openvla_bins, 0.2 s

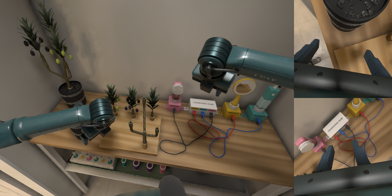R 232 -30 521, 35 35 87, 75 45 -48, 42. L -202 141 588, -33 49 80, 63 -52 58, 104. Base. Head 8 42. Camera 580, 0 -74 -67

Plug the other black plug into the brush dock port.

128 128 128 128 128 128 97 122 123 143 133 89 105 240 128 128 128 128 128
